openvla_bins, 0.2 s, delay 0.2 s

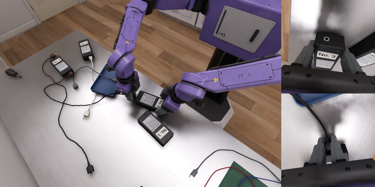R -40 13 672, 11 57 81, 44 -76 48, 17. L 88 49 636, -32 35 88, -44 77 -46, 60. Camera 594, -6 -54 -84

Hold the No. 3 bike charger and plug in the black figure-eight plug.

130 129 127 128 128 128 0 128 128 128 128 128 128 134
